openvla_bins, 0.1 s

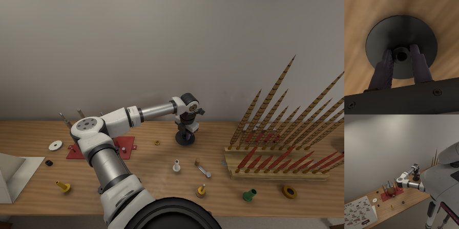R 69 111 731, 0 71 70, 70 50 -50, 26. Base. Camera 618, 0 -71 -70

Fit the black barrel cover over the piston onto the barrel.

128 121 121 128 128 128 1 128 128 128
